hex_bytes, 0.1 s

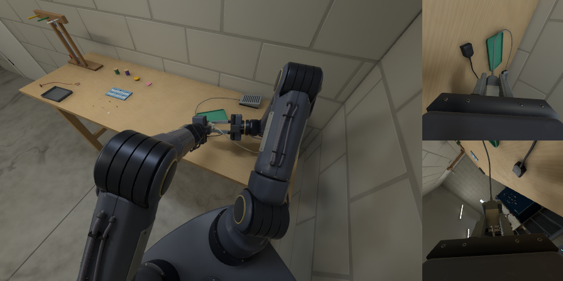R 14 556 494, -99 9 12, 0 79 -62, 29. L -23 569 511, 24 60 76, 0 -79 62, 27. Camera 690, 0 80 60, 100 0 0

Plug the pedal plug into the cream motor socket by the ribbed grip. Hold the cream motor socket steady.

7F07FF7EB800800800FFF812801813800800800FEE
